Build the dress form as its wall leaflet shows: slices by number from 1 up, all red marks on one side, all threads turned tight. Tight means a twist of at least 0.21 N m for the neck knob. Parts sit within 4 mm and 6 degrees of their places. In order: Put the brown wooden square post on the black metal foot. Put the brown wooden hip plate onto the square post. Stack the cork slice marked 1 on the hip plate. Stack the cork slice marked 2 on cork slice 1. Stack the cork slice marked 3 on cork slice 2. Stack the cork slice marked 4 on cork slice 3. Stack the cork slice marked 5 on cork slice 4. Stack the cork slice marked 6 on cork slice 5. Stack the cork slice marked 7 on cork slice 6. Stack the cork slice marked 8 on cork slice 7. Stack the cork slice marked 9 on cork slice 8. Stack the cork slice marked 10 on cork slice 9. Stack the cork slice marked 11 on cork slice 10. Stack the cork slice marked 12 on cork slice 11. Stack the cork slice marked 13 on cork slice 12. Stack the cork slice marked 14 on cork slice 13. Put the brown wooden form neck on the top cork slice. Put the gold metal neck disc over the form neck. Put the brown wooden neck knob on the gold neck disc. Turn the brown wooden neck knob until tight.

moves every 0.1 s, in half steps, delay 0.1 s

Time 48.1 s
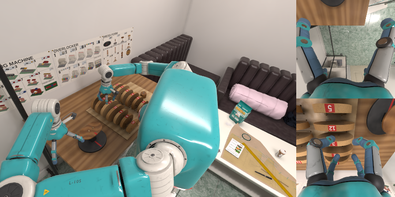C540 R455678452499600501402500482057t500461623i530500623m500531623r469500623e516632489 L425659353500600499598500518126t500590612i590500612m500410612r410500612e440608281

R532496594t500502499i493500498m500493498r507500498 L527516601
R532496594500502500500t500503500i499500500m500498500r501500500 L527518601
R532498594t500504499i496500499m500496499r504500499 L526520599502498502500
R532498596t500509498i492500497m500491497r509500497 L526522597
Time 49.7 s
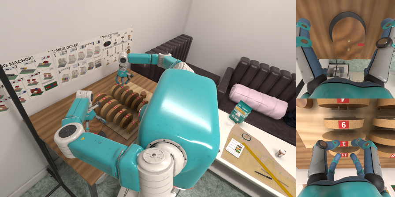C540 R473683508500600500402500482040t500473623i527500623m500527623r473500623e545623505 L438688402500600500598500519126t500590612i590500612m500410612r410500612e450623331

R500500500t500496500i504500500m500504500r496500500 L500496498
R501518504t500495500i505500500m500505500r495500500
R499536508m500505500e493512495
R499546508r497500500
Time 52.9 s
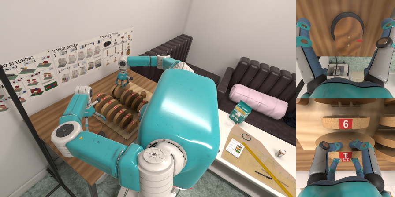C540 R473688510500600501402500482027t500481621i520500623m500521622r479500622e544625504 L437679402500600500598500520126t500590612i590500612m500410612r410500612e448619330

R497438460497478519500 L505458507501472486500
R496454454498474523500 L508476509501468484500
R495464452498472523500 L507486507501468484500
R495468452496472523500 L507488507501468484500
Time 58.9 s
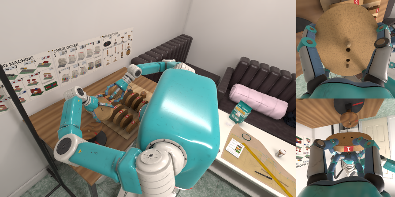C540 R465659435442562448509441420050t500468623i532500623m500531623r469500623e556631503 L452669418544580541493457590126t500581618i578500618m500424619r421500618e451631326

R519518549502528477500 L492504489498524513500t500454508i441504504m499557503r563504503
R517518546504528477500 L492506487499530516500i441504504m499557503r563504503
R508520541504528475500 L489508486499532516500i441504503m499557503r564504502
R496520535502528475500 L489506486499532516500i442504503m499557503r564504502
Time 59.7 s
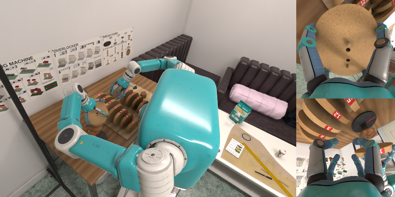C540 R467668454451583475454451426051t500468623i532500623m500532623r468500623e555628505 L447673412538590522539463584126t500581618i578500618m500424619r422500618e450625331

R471518518504528477500 L491506485499532516500i442505504m498556504r564505502
R471518520502530477500 L491506485499532518500i443506504m498555504r564505502
R471518518502530475500 L491506485499532518500i443506504m498555504r564506502
R471518518504528475500 L492506487499532516500i443506504m498555504r564506502
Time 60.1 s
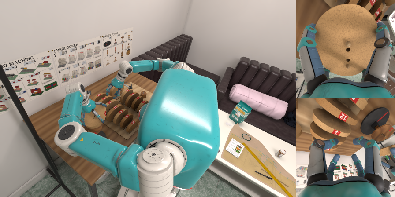C540 R461672458461591485434461436051t500468623i532500623m500532623r468500623e543631502 L445675410531594514561469573126t500581618i578500618m500424619r422500618e450622332

R471518518504528477500 L492506487497532517500t500452508i443506504m498554504r565506502
R471518518504528477500 L491506485497532517500i443506504m498554504r565506502
R471516520502528477500 L491506485499532516500i443506504m498554504r565506502
R469516520502528477500 L491508485499530516500i443506504m498554504r565506501
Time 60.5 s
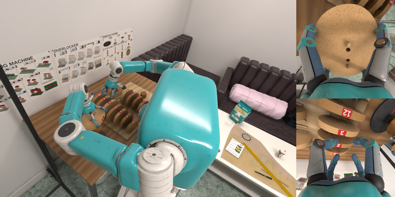C540 R454678463478597495413478455051t500468623i532500623m500532623r468500623e530633497 L442678406519598505582481553126t500581618i578500618m500424619r422500618e450621333

R471518518504526479500 L491508485499530518500t500451507i444507504m498553504r565506501
R473516517505524481500 L491510485499532516500i444507504m498553504r565507501
R478512514503520483500 L494520487499528514500i444507504m498553504r565507501
R484508511502516487500 L494532489498524513500i444507504m498553504r565507501
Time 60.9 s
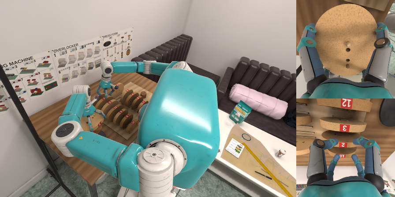C540 R447682467494600499404494474051t500468623i532500623m500532623r468500623e519633491 L440681403507600501595493532126t500580618i578500618m500423619r422500618e449620331

R493504505501510494500 L496540491499516508500i444507504m498552504r565507501
L501540496501508504500i444507504m498552504r565507501
L502524498i444507504m497552504r565507501
Li444507504m497552505r565507501
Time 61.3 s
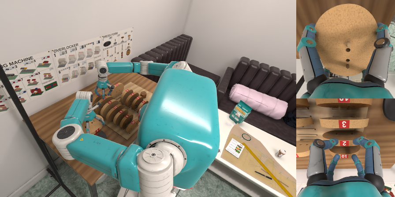C540 R445684469500600500402500482051t500468623i532500623m500532623r468500623e515633488 L438690401500600500598500519126t500580618i578500618m500423619r422500618e449623330

L502498500i444507504m497552505r565507501
Li444507504m497551505r565507501
Lt499452507i445508504m497551505r565507501
Li445508504m497551505r565507501
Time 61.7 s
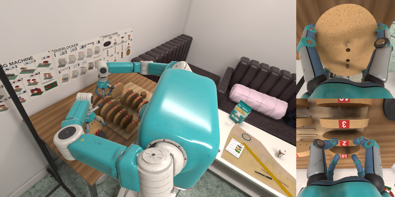C540 R445684469500600500402500482051t500468623i532500623m500532623r468500623e515633488 L438691401500600500598500519126t500580618i578500618m500423619r422500618e450624330

Li445508504m497551505r565507501
L504494497t499451507i445508504m497550505r565508501
Li445508504m497550505r565508501
L502496500i445508504m497550505r565508501
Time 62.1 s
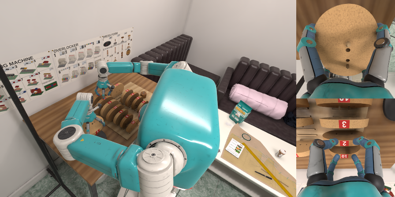C540 R445684469500600500402500482051t500468623i532500623m500532623r468500623e515633488 L438690401500600500598500519126t500580618i578500618m500423619r422500618e449624330

Li446508504m497550505r565508501
Li446508505m497549506r566508501
R500508502 L500500500t499450507i446508505m497549506r566508501
R499528506 L500506500502502502500i446509505m497549506r566508501e503512495
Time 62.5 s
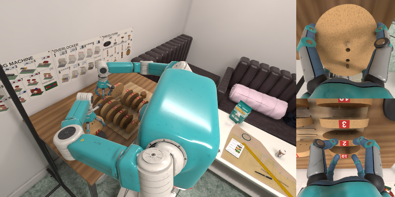C540 R445684469500600500402500482051t500468623i532500623m500532623r468500623e515633488 L438691401500600500598500519126t500580618i578500618m500423619r422500618e449624330

R499544506 L502508502504502501500i446509505m497549506r566508501
R499546506500500502500 L502508500i446509505m497549506r566508501
R501540504 L502508500i447509505m497548506r566508501
R502532502 L502508500i447509505m497548506r566509501
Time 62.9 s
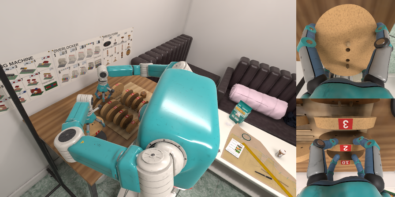C540 R445692471500600500402500482051t500468623i532500623m500532623r468500623e515636486 L438693401500600502598500518126t500580618i578500618m500423619r422500618e450626329

R502520500 L502508500t499449507i447509505m497548506r566509501
L502508498i447509505m497548506r566509501
R502498498 L502508498i447509505m496548506r566509501
L500506500t499449506i447509505m496547506r566509501
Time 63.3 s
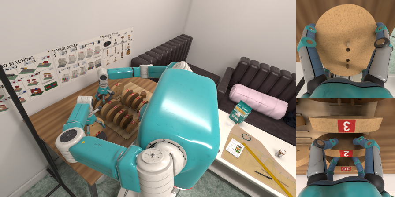C540 R445698471500600500402500482051t500468623i532500623m500532623r468500623e515638485 L438695401500600502598500518126t500580618i578500618m500423619r422500618e451627330

L500502500t499449506i447510505m496547506r566509501
L502500500i447510505m496547506r566509501
Lt499450507i447510505m496547506r566509501
Lt499450507i447510505m496547506r566509501
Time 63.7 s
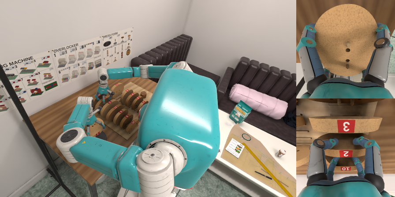C540 R445698471499600500402499482051t500468623i532500623m500532623r468500623e515638485 L438696401500600502598500518126t500579618i578500618m500423619r422500618e451628330

Lt499450507i448510505m496547506r566509501
Rt500504500i495500500m500495500r504500500 Lt499475508i474503508m498523507r534503508
L500498500t500499500i500500501m500500501r500500501
Ri495500500r504500500 L500496500t500501499i501500500m500499501r499500500
Rt500504501i495500500m500495500r504500500 L502496500t500501499i501500499m500499501r498500499
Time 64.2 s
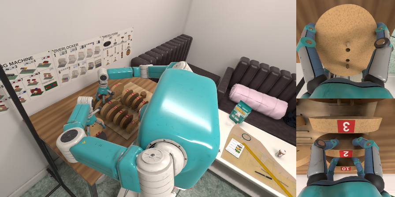C540 R445698471499600500402499482045t500471623i529500623m500529623r471500623e515638485 L438696401500600502598500518126t500581617i580500618m500421618r420500618e451628330

Ri495500500r504500500 Lt500502498i502500498m500499500r499500498
Rt500504500i495500500m500496500r504500500 Lt500506495i508500495m500493495r493500495
Rt500506500i495500500m500495500r504500500 Lt500508494i512500492m500488490r490500493
Ri494500500r504500500 Lt500505497i509500495m500491493r492500495
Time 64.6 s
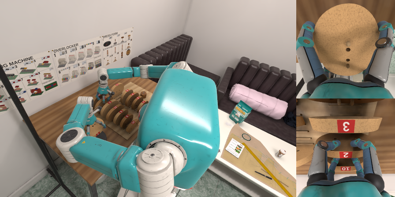C540 R445698471499600500402499482037t500475623i524500623m500525623r475500623e515638485 L438696401500600502598500518126t500585614i585500615m500417617r416500615e451628330

Rt500501500i498500499m500499500r501500500 Lt500501500i502500499m500497497r498500499
Rt500514492i478500488m500478489r521500489 L502486500t500500501i498500501
Rt500527483i463500472m500462473r537500474 L502466500
R502486500t500533476i456500461m500456461r543500462 L500440500500498498500m500499500
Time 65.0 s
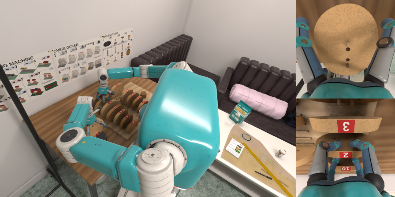C540 R445698471499600500402499482031t500478623i521500623m500522623r478500623e515638485 L438695401500600502598500518126t500590612i591500611m500411612r410500612e451627330

R502464500t500531477m500457462r542500464 L502418500500494498500
R500438500t500530478 L505420503501488494500
R502416498500498502500 L505440507500476488500
R504414491499492506500 L506462509501470484500
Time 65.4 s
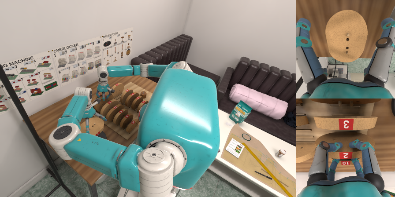C540 R445691471499600500402499482027t500481621i520500622m500521622r479500622e515635487 L438680402502600502597497523126t500590612i590500612m500410612r410500612e447620328

R509428484499482514500 L508474509501468484500
R510444476498476521500 L508480509501468484500
R511460473498472523500 L508480509501468484500
R512466475498472523500 L508482509501466484500
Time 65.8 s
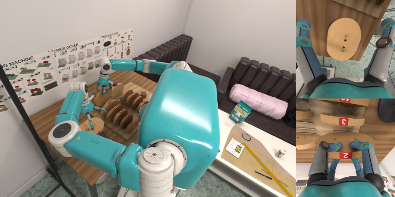C540 R446675467489599499405489470027t500481621i520500622m500521622r479500622e519631492 L440674404514599505588485546126t500590612i590500612m500410612r410500612e448618330

R512470475498472523500 L507482507501468486500
R511468473498472523500 L507480507501468486500
R512468475498472523500 L507480507501468484500
R512470475496472523500 L505482507501468484500
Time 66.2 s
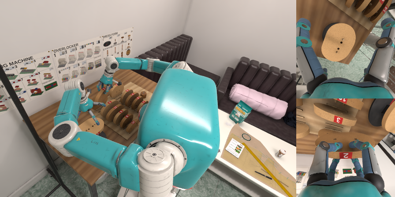C540 R447670462475597494415475453027t500481621i520500622m500521622r479500622e526630496 L441671406523597510574476563126t500590612i590500612m500410612r410500612e448618329

R511472472496472523500 L507482507501468484500
R511476472498472523500 L507482507501468484500
R512478467498472523500t500528480i458501462r542501464 L508482509501468484500e502516491
R514484467498472523500 L508482509501468486500e500514490
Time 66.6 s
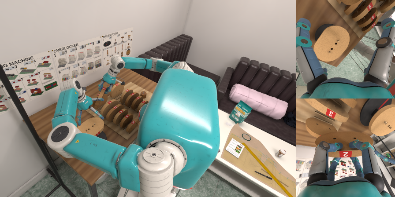C540 R449664456460591486433461437027t500481621i520500622m500521622r479500622e532630499 L443667407532593517552467579126t500590612i590500612m500410612r410500612e447619328

R514488465496472523500 L508482509501468486500
R515490461496472523500 L507480507501468484500
R515494459498472523500 L507480507501468484500
R515498459498472525500i458501462r542501464 L507480507501468486500
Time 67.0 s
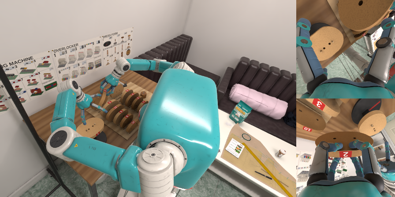C540 R451661448450583474456450425027t500481621i520500622m500521622r479500622e538633500 L444664410537589527527462589126t500590612i590500612m500410612r410500612e447622326

R517500458496472525500i458501462r542501464 L507482507501470486500
R517500458496472523500i458501462r542501464 L507484507502474487500
R515500459498472523500i458501462r542502464 L505486505500480490500
R514500457498472523500t500528481i458502462r542502464 L505490503501486494500
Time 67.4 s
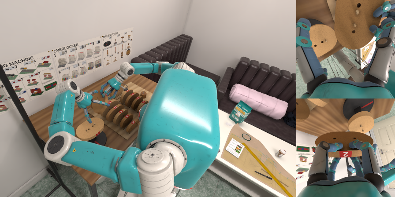C540 R454661438443571459486443419027t500481621i520500622m500521622r479500622e544636499 L446659412540583538498459591126t500590612i590500612m500410612r410500612e446624322

R515500459498474523500i458502462r542502464
R513500461498476521500i458502462r542502464
R512500465497478517500i458502462m500457461r542502464
R508500476498486513500i458502462r542502464
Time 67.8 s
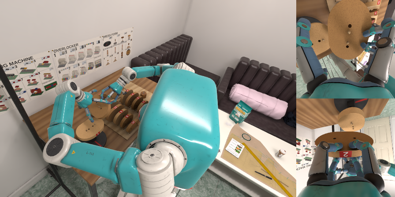C540 R457662428441561446513442420027t500481621i520500622m500521622r479500622e546640498 L446658412540582541491459591126t500590612i590500612m500410612r410500612e446624321

R506498491499494506500i458502462r542502463
R504496497i458502462r542502463
Ri458502462r542502463
Ri458502462r542502463
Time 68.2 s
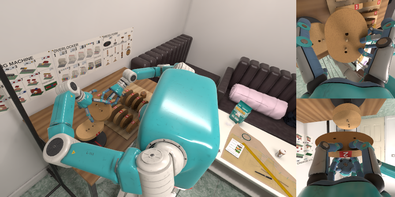C540 R458662425442557442522442421027t500481621i520500622m500521622r479500622e547641498 L446658412540582541491459591126t500590612i590500612m500410612r410500612e446624321

R502498500i458502462r542502463 L505506503502502498500
Ri458502462r542502464 L512522510505506495500
Ri458502461r542502463 L517532517507506495500
Ri458502461r542502463 L518536519506506497500
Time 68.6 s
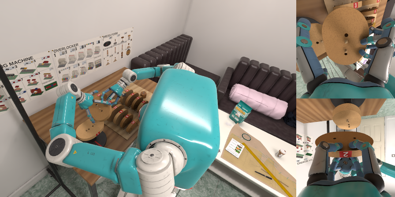C540 R458662425442557442521442421027t500481621i520500622m500521622r479500622e547641498 L448662414543580541493457590126t500590612i590500612m500410612r410500612e447626322

Rt500527482i458502462r542503463 L519532515
Ri458502462r542503463 L517524513
Ri458503461r542503463 L512514508
Ri458503461m500457460r542503463
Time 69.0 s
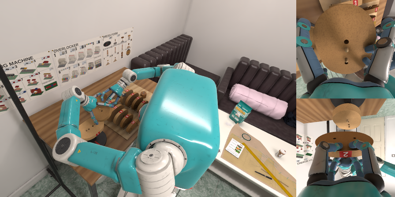C540 R458662425442557442521442421027t500481621i520500622m500521622r479500622e547641498 L451669418545579542494456590126t500590612i590500612m500410612r410500612e450630326

Ri458503461r542503463 L502498500
Ri458503461r542503463
Ri458503461r542503463
Ri458503461r542503463 L502498502t500494504i495500504m500504502r505500504
Ri458503461r542503463 L504500501
Rt500527483i458503462r542503463 L504500501502500500500t500495504i495500504m500505504r505500504
Ri458503461r542503463 L502498500t500496503i495500504m500505504r506500504
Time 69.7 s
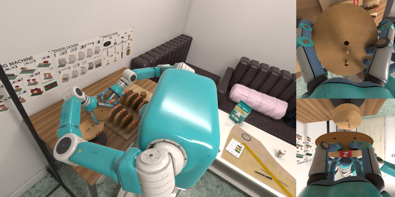C540 R458662425442557442521442421027t500481621i520500622m500521622r479500622e547641498 L451669418545579542494456590126t500586615i587500614m500413613r413500614e450630326

Ri458503462r542503463 Lt500496503i499500500r506500504
Ri458503462r542503463 Lt500495503m500506504r506500504
Ri458503462r542503463 Lt500500499i497500502m500501501r501500501
Rt500526483i458503461r542503463 Lt500487505i475500510m500523508r522500507
Ri458503461r542503463 Lt500470508i451500511m500547509r547500508
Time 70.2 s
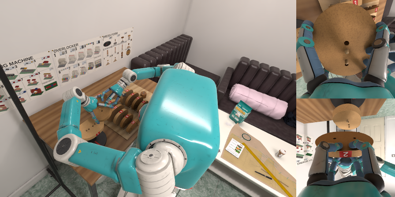C540 R458662425442557442521442421027t500481621i520500622m500521622r479500622e547641498 L451669418545579543494455589126t500582618i585500615m500416617r418500618e450631326

Ri458503461r542503462 Lt500458508i434500504m500564503r565500502
Ri458503461r542503462 Lt500458508
Rt500514493i474502485m500473484r526502485 Li440500503m500558502
R502496500t500500501i499500500m500499500r501500500
R502494502t500499500i501500500m500501500r499500500 Li441501503r563501501
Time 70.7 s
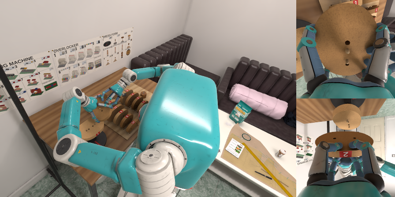C540 R458662425442558442521442421028t500481621i520500622m500522622r479500622e547640498 L451670418545579543494455589126t500580618i577500618m500424619r423500619e450631326

R504494501t500498500i503500500m500502500r497500500 Li441501504m500557503r563501502
R512488510t500497499i504500500m500503500r497500500 Li441502504r563502502
R525476524500502500500t500492500i509500500m500508500r493500500 Lt500456508i442502504m499556503r563502502
R534476539501508494500t500491500i510500500m500508500r492500500 Li442502503m499556503r563502502
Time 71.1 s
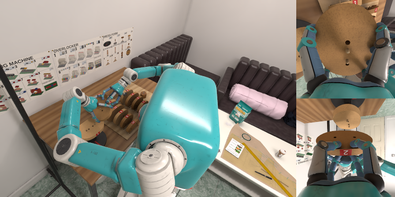C540 R460660427442557442521442421036t500476622i524500623m500526623r475500622e549639499 L451670418545578543494455589126t500581618i577500619m500424619r422500619e450631326

R537492548501516486500t500493501i507500500r494500500 Li442503503m499556503r563503502
R536508552502524479500i503500500m500502500 L500498498499504504500i442503504m499556503r563503502
R530516551502528477500 L497498494499512508500i442503504m499556503r563503502
R525518546502528477500 L494498491500520510500i442504504m499556503r563504502
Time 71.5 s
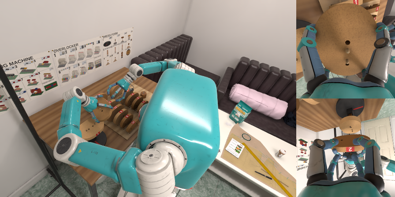C540 R467660437441564450506442419051t500468623i532500623m500532623r468500623e558631504 L451670418545579542496455589126t500581618i577500619m500424619r422500619e450630326

R522520545502528475500 L492500487499526514500i442504504m498556503r563504502
R518520541504528475500 L489502486497530517500i442504503m498556503r563504501
R508518535504528475500 L489502486497532517500t500455507i442505503m498556503r563505501
R499518527502528477500 L491500485499532518500i442505503m498555503r563505501
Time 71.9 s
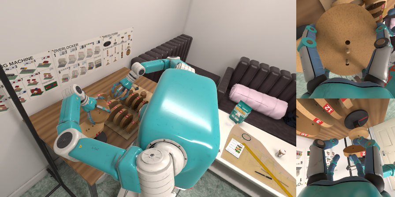C540 R471665447444575463478444420051t500468623i532500623m500532623r468500623e562627505 L449671415543584532517457589126t500581618i577500619m500424619r422500619e450627329

R491520518502528477500 L491502485499530518500i442505503m498555503r564505501
R484520513504528475500 L491502485499530516500i442505503m498555503r564505501
R482520511504528475500 L492502487497532517500i443505503m498555503r564505501
R482520511504530477500 L492500487497532519500i443505503m498555503r564505501
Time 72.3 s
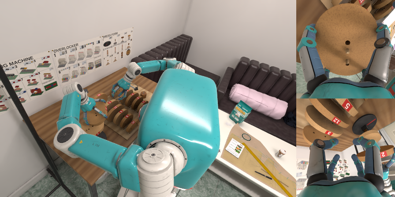C540 R469670453454586478448453428051t500468623i532500623m500532623r468500623e556630504 L447672411537590521546463580126t500580618i577500619m500424619r422500619e450624331

R482518511502530477500 L492500487499530518500i443506503m498554503r564505501
R481518510502528475500 L491502485499530516500t499455508i443506504m497554504r564506501
R481518510504528475500 L491502485497532517500i443506504m497554504r564506501
R480518512504528477500 L492502487497532519500i443506504m497553504r564506501
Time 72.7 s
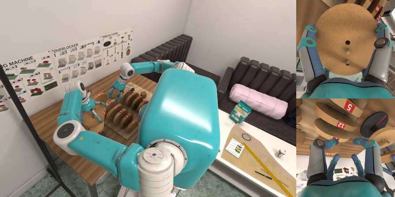C540 R465675456466593489426466442051t500468623i532500623m500532623r468500623e545633501 L444673408528595511569472567126t500580618i577500619m500424619r422500619e450621332

R480518512502528477500 L494500487499532518500i444506504m497553504r564506501
R482520511502528477500 L493500485499530516500i444506504m497553504r565506501
R480520512504528477500 L491502485499530516500t499454507i444507504m497552504r565506501e497500494
R482518511504528477500 L491504485499532518500t499453507i444507504m497552504r565507501
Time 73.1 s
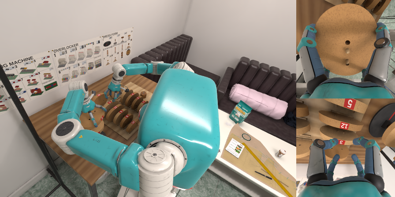C540 R461679459479598495412479458051t500468623i532500623m500532623r468500623e534636497 L442674406518598505584482551126t500581618i578500619m500424619r422500619e449618332

R484516511502526479500 L493504485497532519500t499453507i445507504m497552504r565507501
R486516511501522482500 L493510485497528517500t499454507i445507504m497552504r565507500
R487512508501518486500 L494522487499524514500t499454507i445507504m497551504r565507500
R491506506502514489500 L496534489500520510500t499454507i445507504m497551504r565507500
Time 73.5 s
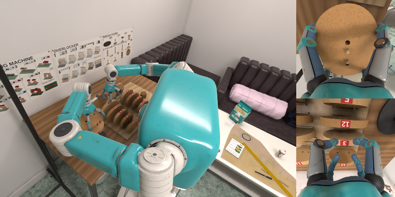C540 R457684462497600499403497478051t500468623i532500623m500532623r468500623e525637492 L439677402504600500596496527126t500580618i578500619m500424619r422500619e448618330

L499540494499512506500t499454507i445507504m497551504r565507500
L500532498t499453507i445508504m497550504r565507500
R502498500 Lt499453507i445508504m496550504r565507500
L502500500t499453507i446508504m496550504r565507500
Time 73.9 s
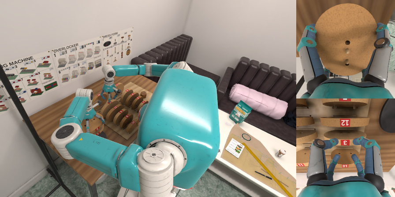C540 R456685462500600500402500482051t500468623i532500623m500532623r468500623e522637491 L438685401500600500598500520126t500579618i578500619m500424619r422500619e449621329

Lt499453507i446508504m496550505r565508500
Lt499453507i446508504m496549505r565508500
R502508500 L502498500500502500500t499453507i446508504m496549505r565508500
R500528502 L502504500501508496500t499453507i446508504m496549505r565508500
R501544504 L502508500501508496500t499453507i447508504m496549505r565508500
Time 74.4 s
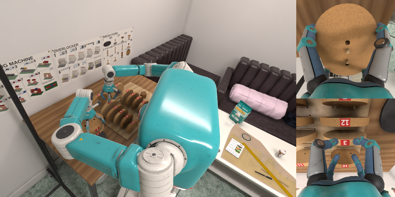C540 R456686462500600500402500482051t500468623i532500623m500532623r468500623e522637490 L438685401500600500598500519126t500580618i578500618m500424619r423500619e449622330

R502548502500500502500 L500508500500504498500t499453507i447509504m496548505r565508500
R502540502 L502508500t499452507i447509504m496548505r565508500
R502532500 L502508500t499452507i447509505m496548505r565508500
R502520500 L502508498t499452507i447509505m496548506r565508500
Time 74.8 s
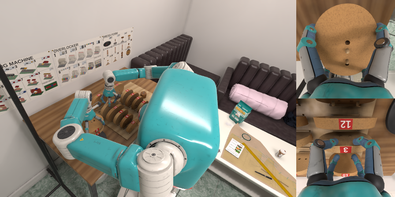C540 R456695463499600500402499482051t500468623i532500623m500532623r468500623e524641489 L438687401503600500599498516126t500580618i578500618m500424619r423500619e449623330

R500506500 L502508498t499452507i447509505m496547506r566509500
L502512500t499452507i448509505m496547506r566509500
L504514499t499452507i448509505m496547506r566509500
L504516499t499452507i448509505m495547506r566509500
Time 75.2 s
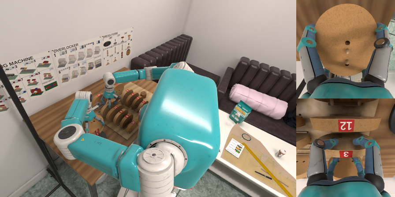C540 R456699463499600500402499482051t500468623i532500623m500532623r468500623e524642488 L438689401502600500599498516126t500579618i578500618m500423619r422500619e450623331

Lt499452507i448509505m495547506r566509500
Lt500458507i438500502m500562502r563500502
hold
hold
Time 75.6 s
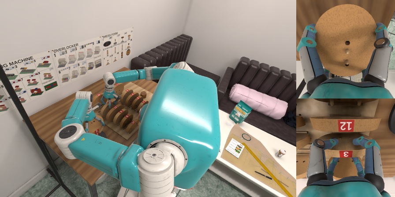C540 R456699463499600500402499482051t500468623i532500623m500532623r468500623e524642488 L438689401501600499599499515126t500580618i577500619m500423619r422500619e450623331

hold
hold
L504504501
L504494501
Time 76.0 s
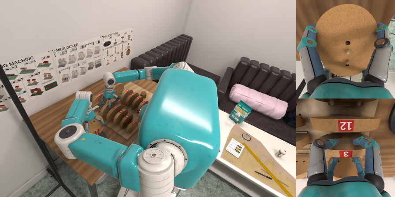C540 R456699463499600500402499482051t500468623i532500623m500532623r468500623e524642488 L438689401501600498599499515126t500580618i577500619m500424619r422500618e450623331

L504490501
L502486500
hold
L502492500
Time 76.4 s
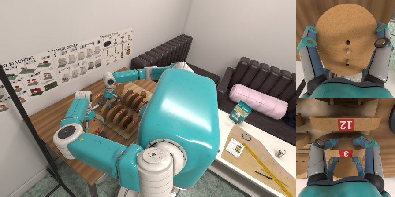C540 R456699463499600500402499482051t500468623i532500623m500532623r468500623e524642488 L438688401502600499599498516126t500580617i577500619m500425620r422500618e449623330

hold
hold
L500496498
L497496496
hold
